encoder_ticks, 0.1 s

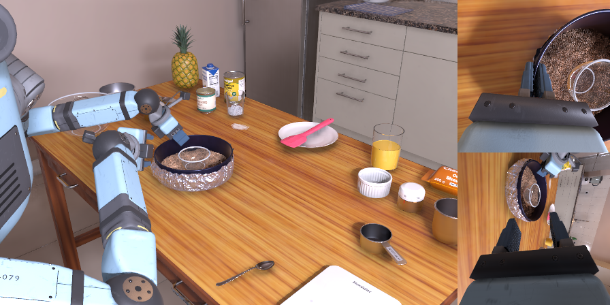R joints 64 -15 -90 99 -150 48 -48, 298 370 944, 11 88 -47, 8 46 88, 52. L joints -44 42 47 121 44 -67 -155, 327 691 820, 49 29 -82, 50 -87 0, 7. Torso joints 218. Camera 607 -621 1461, -9 88 -46, 100 9 -2
2781,1873,1024,3173,346,2589,1505,52,1545,2529,2577,3423,2547,1282,280,7,218

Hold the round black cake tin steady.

2781,1873,1024,3172,347,2588,1504,52,1558,2543,2573,3396,2560,1289,273,0,218
